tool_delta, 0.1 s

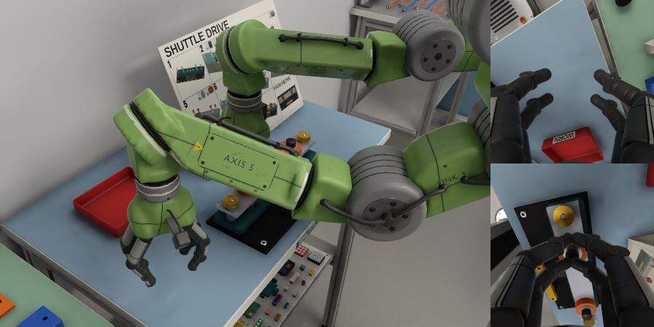R 5 548 708, 0 100 0, -71 0 71, 0, tips 18 -5 147, 18 7 147, -18 4 146, -18 -8 146. L -111 565 501, 0 100 1, -89 0 -45, 52, tips 19 34 147, 18 -34 147, -18 -34 147, -18 34 147. Base. Camera 1530, 1 59 80, 100 -2 0

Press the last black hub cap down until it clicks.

R499499509500500500500t500503498i500494497m500495498r500505498 L500500500500500500501t500500500i500500500m500500500r500500500 B500500500
